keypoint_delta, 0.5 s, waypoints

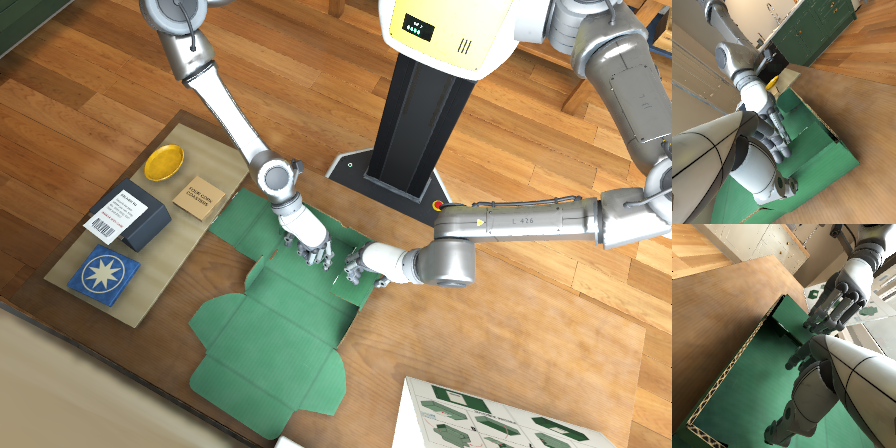R 18 954 417, -9 99 -15, 81 -2 -59, 59, tips 10 0 134, 16 103 135, 7 47 80, -11 43 72. L 149 899 346, -14 99 -9, 86 7 -50, 30, tips 15 -26 134, 24 -73 135, 6 -73 135, -11 -69 131. Base. Camera 989, 8 88 46, 100 -9 0

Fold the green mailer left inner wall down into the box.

R501532502497500498504498493t499499500i500501500m500500499r500500500 L513504493463500522490495507t501494499i500501500m500500500r500500500 B500500500
